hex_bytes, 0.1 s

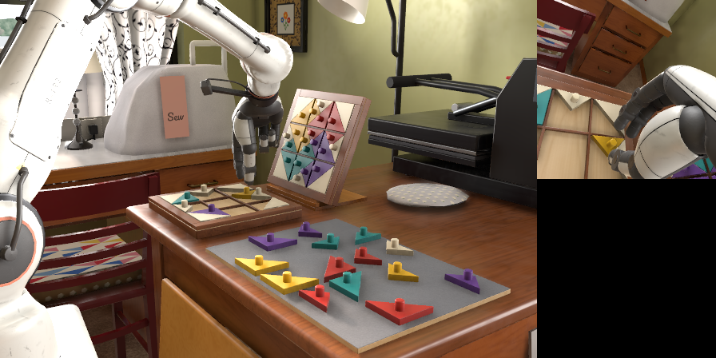R -48 293 1217, 0 100 3, -16 -3 99, 28, tips 21 42 177, 34 91 178, 9 91 178, -15 58 89, -31 57 79. Camera 371, 0 24 97, 100 0 0

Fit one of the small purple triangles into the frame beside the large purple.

7BA71D7D2810822758C9C8008008008008008008008008008007F881F8037F280B
